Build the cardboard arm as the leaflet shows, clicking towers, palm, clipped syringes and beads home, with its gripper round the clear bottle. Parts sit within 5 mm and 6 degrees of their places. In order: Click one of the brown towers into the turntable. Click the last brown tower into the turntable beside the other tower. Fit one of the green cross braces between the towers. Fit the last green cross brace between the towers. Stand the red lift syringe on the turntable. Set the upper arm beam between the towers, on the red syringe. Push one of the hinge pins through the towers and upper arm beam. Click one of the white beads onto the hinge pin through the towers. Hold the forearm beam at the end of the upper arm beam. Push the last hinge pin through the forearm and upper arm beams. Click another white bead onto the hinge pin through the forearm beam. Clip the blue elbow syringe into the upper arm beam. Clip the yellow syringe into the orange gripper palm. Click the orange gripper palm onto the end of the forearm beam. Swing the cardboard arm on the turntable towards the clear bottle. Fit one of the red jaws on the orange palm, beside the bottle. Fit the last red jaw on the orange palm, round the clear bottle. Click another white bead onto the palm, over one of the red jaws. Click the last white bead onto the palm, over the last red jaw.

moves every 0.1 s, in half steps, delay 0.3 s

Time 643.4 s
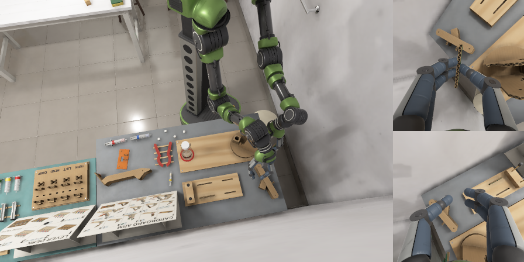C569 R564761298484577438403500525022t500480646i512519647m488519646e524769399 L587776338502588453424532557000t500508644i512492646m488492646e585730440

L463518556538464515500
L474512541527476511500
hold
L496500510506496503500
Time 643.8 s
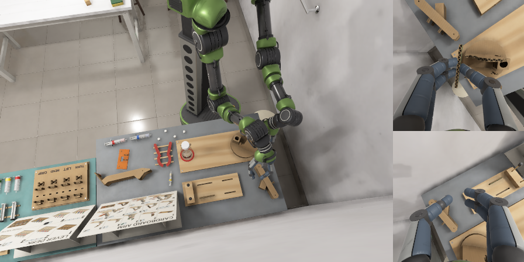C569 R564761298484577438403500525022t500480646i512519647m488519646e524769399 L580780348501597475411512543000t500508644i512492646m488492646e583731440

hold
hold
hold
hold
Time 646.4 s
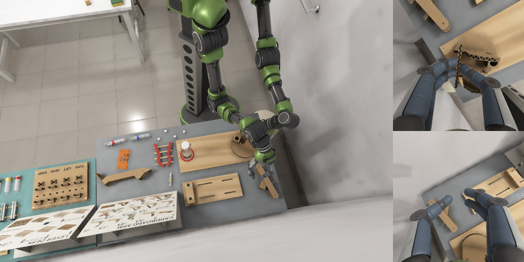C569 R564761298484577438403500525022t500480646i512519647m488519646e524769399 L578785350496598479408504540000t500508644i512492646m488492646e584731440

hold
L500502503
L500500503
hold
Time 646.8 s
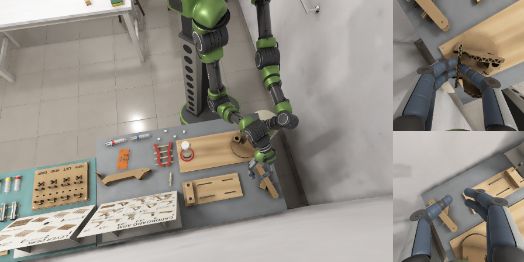C569 R564761298484577438403500525022t500480646i512519647m488519646e524769399 L578788350496598480408504540000t500508644i512492646m488492646e584731440

hold
L499508504
L499516504
L499520504t500476487
L497520503
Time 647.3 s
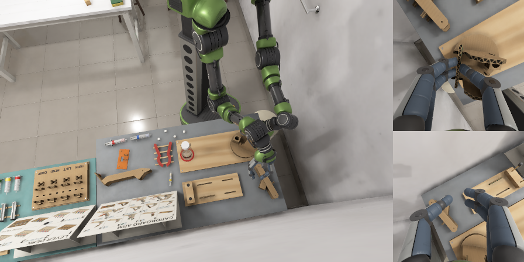C569 R564761298484577438403500525022t500480646i512519647m488519646e524769399 L578788350496598479408504540000t500508644i512492646m488492646e584731440

hold
hold
hold
hold
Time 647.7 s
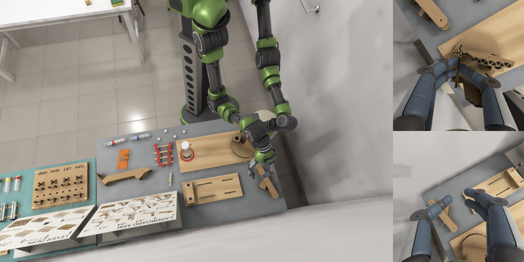C569 R564761298484577438403500525022t500480646i512519647m488519646e524769399 L578792350496598479408504540000t500508645i512492646m488492646e584730440

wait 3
Lt500487494i500514493m500513494
Lt500501500i500501500m500501500
Lt500502500i500499500m500499500
Lt500502500i500497500m500498500
Lt500503500i500496500m500497500
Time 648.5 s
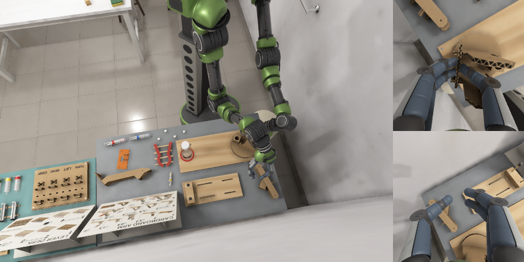C569 R564761298484577438403500525022t500480646i512519647m488519646e524769399 L578792350496598479408505540001t500509645i512491646m488491646e584730440

Lt500508500i500492500m500493500
Lm500492500
Lm500495500
Li500498500
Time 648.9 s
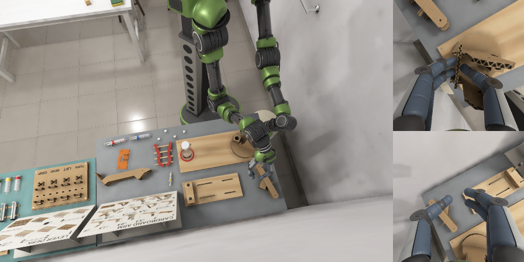C569 R564761298484577438403500526022t500480646i512519647m488519646e524769399 L577792350496598479408504540010t500514645i512487647m488487647e584730440

hold
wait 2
L500488506
L502470510
L509456508496504499500
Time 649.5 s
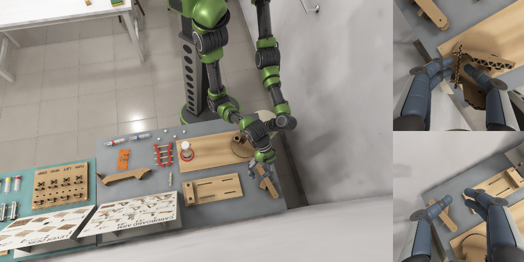C569 R564761298484577438403500525022t500480646i512519647m488519646e524769399 L578792350496598479408504540020t500519645i512482647m488482647e584730440

L520448499488514495500
L538450485478526491500
L554460476470536486500
L572476474464544483500
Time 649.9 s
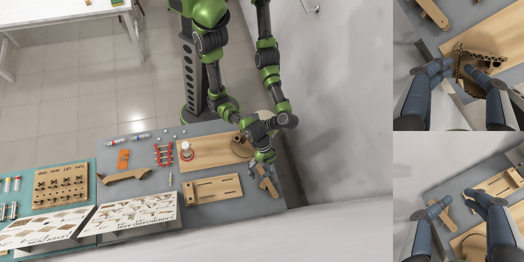C569 R564761298484577438403500525022t500480646i512519647m488519646e524769399 L579786350496597477409506542020t500519645i512482647m488482647e584732441

L588492477462550482500
L597504485462552479500
L606514494461552478500
L606522502462554476500t500500501
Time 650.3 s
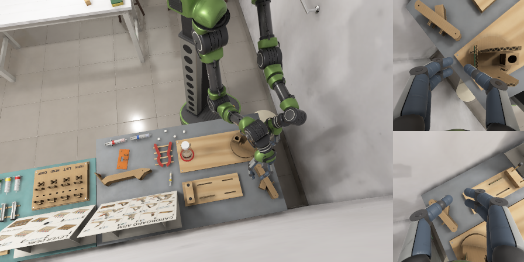C569 R564761298484577438403500525022t500480646i512519647m488519646e524769399 L588781346497592462420521557020t500519645i512482647m488482647e587732442

L608526509463554475500
L607526516465556473500
L606524523468556473500
L603522529469556472500
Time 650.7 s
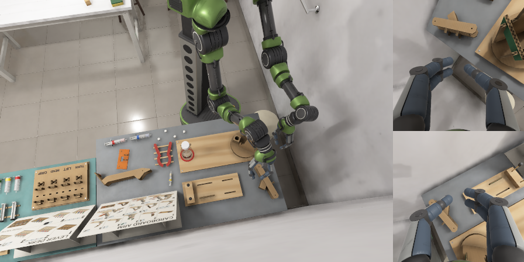C569 R564761298484577438403500525022t500480646i512519647m488519646e524769399 L608785344492581442449547572020t500519646i512482647m488482647e595735446

L601518532470556470500
L598516538473556467500
L597510539474554466500
L596506544476554464500
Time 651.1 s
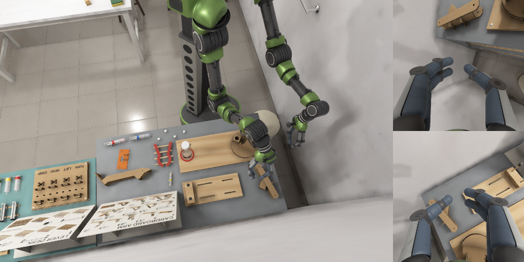C569 R564761298484577438403500525022t500480646i512519647m488519646e524769399 L626789347483571431482566573020t500519646i512482647m488482647e603739452

L594502545477554463500
L593498547478554461500
L593494547478554459500
L593492549478552459500
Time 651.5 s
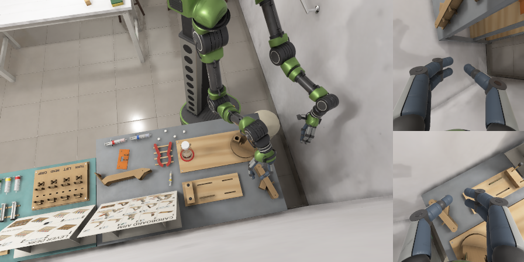C569 R564761298484577438403500525022t500480646i512519647m488519646e524769399 L643790354474565429519576562020t500519646i512482647m488482647e609741457

L594492551478550456500
L578492542483540463500
L548494527
L520496513497510489500
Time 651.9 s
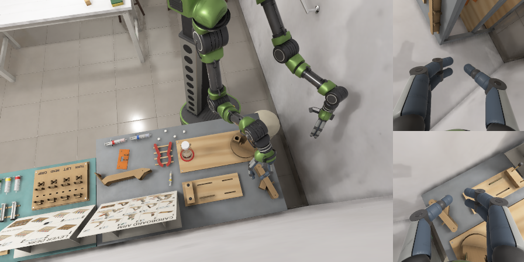C569 R564761298484577438403500525022t500480646i512519647m488519646e524769399 L659789361467563430554574541020t500519646i512482647m488482647e615743463

L503498506498502496500
hold
hold
B500500499
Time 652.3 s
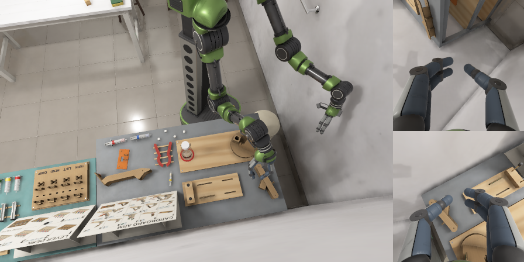C569 R564761298484577438403500525022t500480646i512519647m488519646e524769399 L665789365466564431565569531020t500519646i512482647m488482647e617743465

B497498489
B491494472
B485490456
B482488448
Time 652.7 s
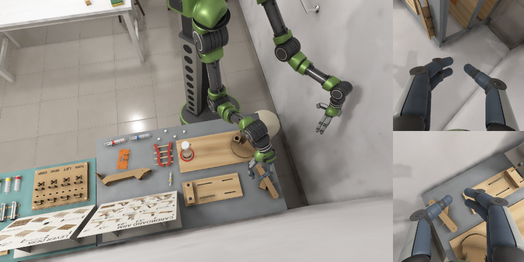C569 R562761298483577439404500527022t500480646i512519647m488519646e522769399 L663789363465563431566569530020t500519646i512482647m488482647e616743464

B483488448
B486490456
B491494472
B497498488
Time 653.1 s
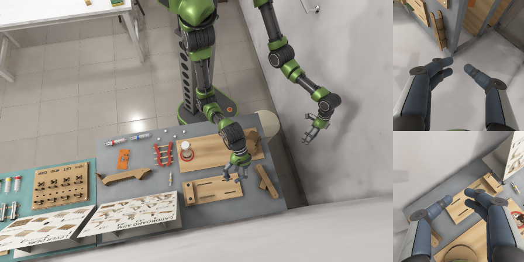C569 R524761295475577442409501541022t500480646i512519647m488519646e501769401 L634788344456564437570569521020t500519646i512482647m488482647e603744451

B500497491
B501493482
B501488471
B500483460
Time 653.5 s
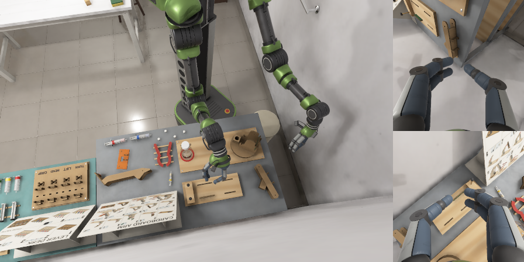C569 R511761295471577443411500546022t500480646i512519647m488519646e493769402 L624789338452563439570569516020t500519646i512482647m488482647e598743446

L490496499 B499479450
B499476442
B499474436
B499472430
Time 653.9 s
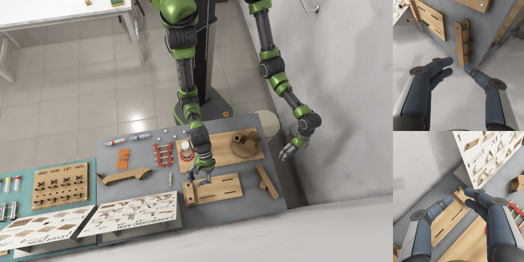C569 R483761292464577447417500556022t500480646i512519647m488519646e478769400 L599789321445563446572569508020t500519646i512482647m488482647e588744431

B499470426
B498469423
B498469422
B499469423
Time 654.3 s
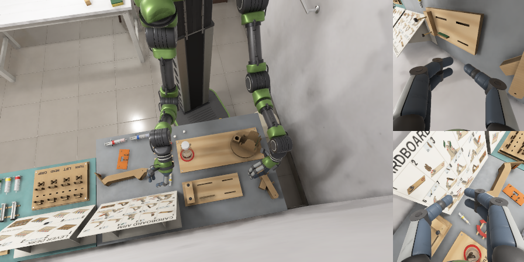C569 R433761295454577456431500572022t500480646i512519647m488519646e451769402 L553789298435563459572569493020t500519646i512482647m488482647e565743409

B499470426
B498472430
B499474436
B500477443
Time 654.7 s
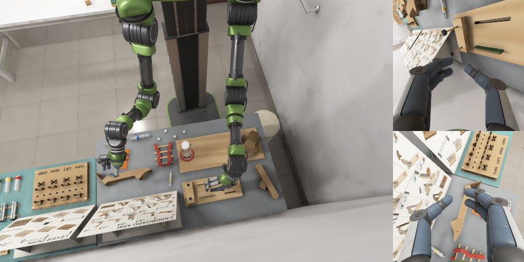C569 R379761310445577468450501586022t500480646i512519647m488519646e422769410 L497789286427564475568569476020t500519646i512482647m488482647e534743391

B500481451
B499484461
B500488471
B500493482
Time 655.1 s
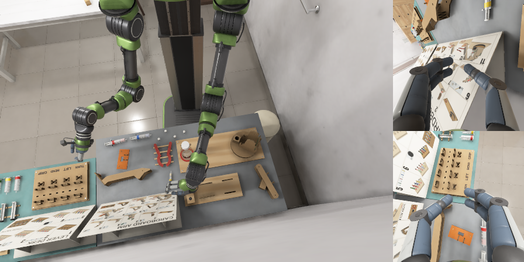C569 R342761330440577478466501594022t500480646i512519647m488519646e402769421 L453789285424564488563569464020t500519646i512482647m488482647e509743382

hold
hold
hold
hold
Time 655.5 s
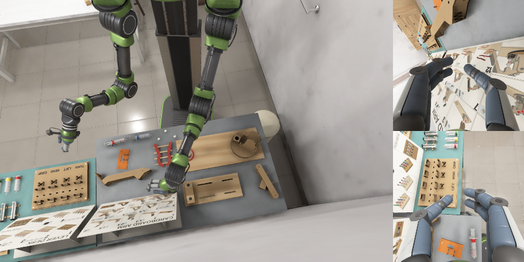C569 R330761339439577482472501596022t500480646i512519647m488519646e396769425 L439789287423564493561569460020t500519646i512482647m488482647e500743380

hold
hold
hold
hold
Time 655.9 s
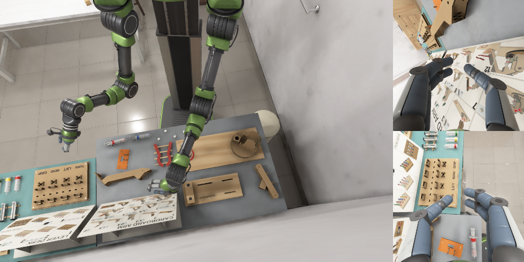C569 R331761338439577482472500596022t500480646i512519647m488519646e396769425 L440789287423563493561569461020t500519646i512482647m488482647e500743380

hold
L546502506497516489500
L587504509492532476500
L618504510489544468500
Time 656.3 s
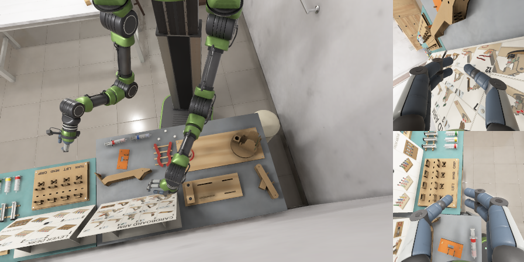C569 R331761338439577482472500596022t500480646i512519647m488519646e396769425 L439789287423564493561569461020t500519646i512482647m488482647e500743380

L628504511488548465500
L631504508487548464500
L629504504487550464500
L627508497485550462500
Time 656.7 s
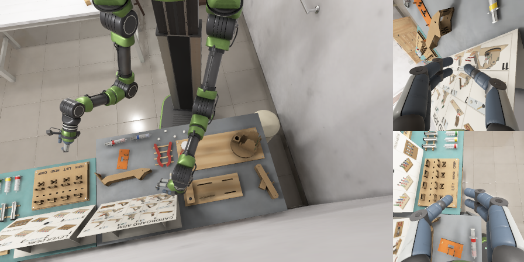C569 R331761338439577482472500596022t500480646i512519647m488519646e396769425 L456790288434575504560557444020t500519646i512482647m488482647e505744379

L623514493484550464500
L616522489483548463500
L611532485481548464500
L602542480480546463500
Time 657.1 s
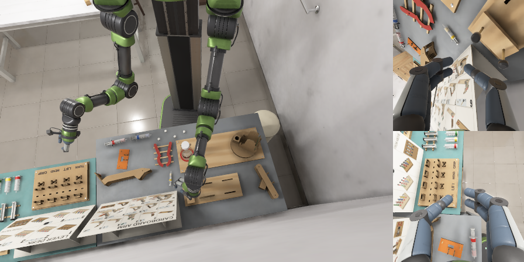C569 R331761338439577482472500596022t500480646i512519647m488519646e396769425 L478792288454588514551539423020t500519646i512482647m488482647e511745379

L599550474478546461500
L593558471480546460500
L586556470481544461500
L561542480485530472500
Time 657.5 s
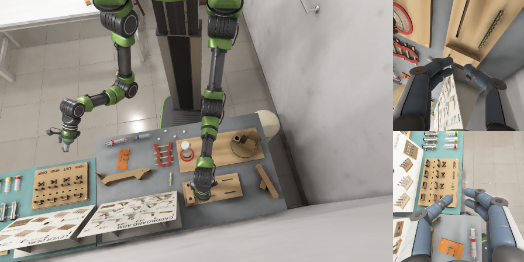C569 R331761338439577482472500596022t500480646i512519647m488519646e396769425 L496799285478597514534520408020t500519646i512482647m488482647e514746379

hold
hold
hold
L501498501
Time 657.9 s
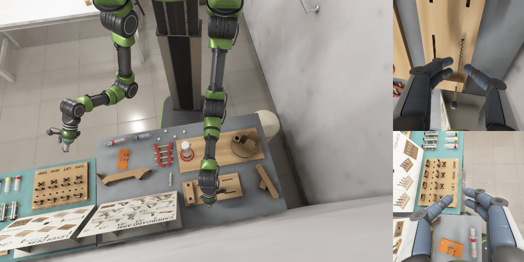C569 R331761338439577482472500596022t500480646i512519647m488519646e396769425 L508807281498600508517508402020t500519646i512482647m488482647e516747380

L501498501500500500500
hold
hold
L500498503
hold
